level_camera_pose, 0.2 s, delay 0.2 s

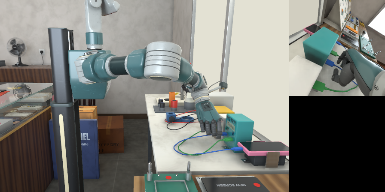R 272 323 727, 21 98 0, 2 0 -100, 9, tips 17 30 106, 18 64 108, 7 44 74, -10 40 64, -21 39 59. Base. Camera 358, 0 22 97, 100 -1 0
R568581432521598500502500400009t500500500i500500500m500500500r500500500l500500500 B500500500

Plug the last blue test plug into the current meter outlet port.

R569581432521598501502500400002t501505500i501496500r500500502l500500501
